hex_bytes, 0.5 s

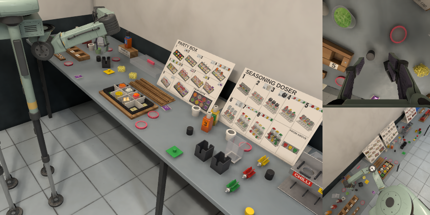R -364 723 1780, -1 100 -1, 94 0 -33, 63. Base. Camera 819, 4 55 83, 100 -7 0

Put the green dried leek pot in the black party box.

C2E4438128008008007A3800800800
